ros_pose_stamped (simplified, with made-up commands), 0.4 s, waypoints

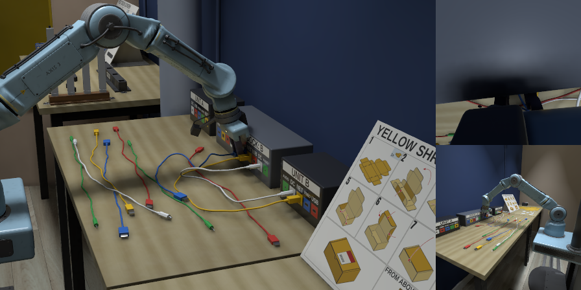R 728 62 49, 26 0 -96, 1 -100 0, 19. Base. Camera 127 -1444 608, 32 89 -32, 94 -34 0
pose: {position: {x: 0.7275, y: 0.0621, z: 0.0492}, orientation: {x: 0.991, y: 0.005, z: 0.133, w: 0.001}}
gripper: {position: 0.0189}
base: {forward: 0.0000, left: 0.0000, turn_left: 0.000}

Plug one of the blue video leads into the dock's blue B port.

pose: {position: {x: 0.7244, y: 0.0633, z: 0.0564}, orientation: {x: 0.991, y: 0.001, z: 0.130, w: 0.002}}
gripper: {position: 0.0339}
